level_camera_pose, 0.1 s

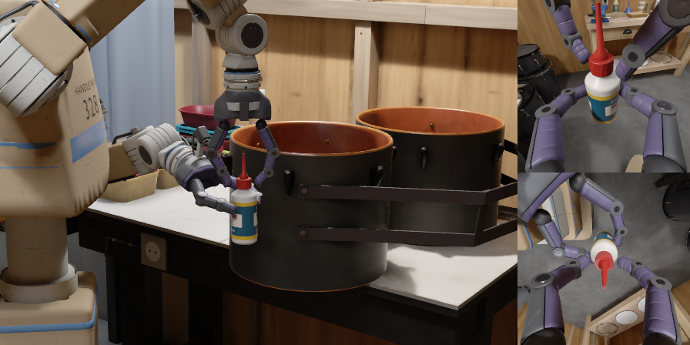R -20 360 1375, 2 100 -2, 100 -2 9, 36, tips 0 -27 146, 0 26 146. L -22 407 1377, 66 26 -71, -73 0 -68, 35, tips 0 25 145, 0 -26 145. Camera 628, 0 25 97, 100 -1 0
R495590594502600498600498509036t500500500i500500500 L494602594566526429427500432035t500500500i500500500

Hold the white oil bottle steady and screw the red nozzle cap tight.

R495590594502600498600498508037 L494602594566526429427500432020t500468485i500545475
